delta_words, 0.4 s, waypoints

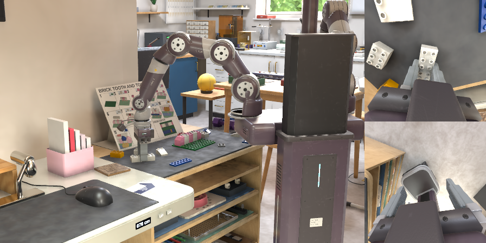R 612 463 2107, 0 100 0, 99 0 -17, 94. L -161 574 1846, 0 100 0, 28 0 -96, 31. Base. Camera 1319, 0 23 97, 100 0 0

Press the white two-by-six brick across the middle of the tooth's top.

R right 0 tipaway 0 L right 51 up 61 away 73 ccw 10 close 10 B500500500
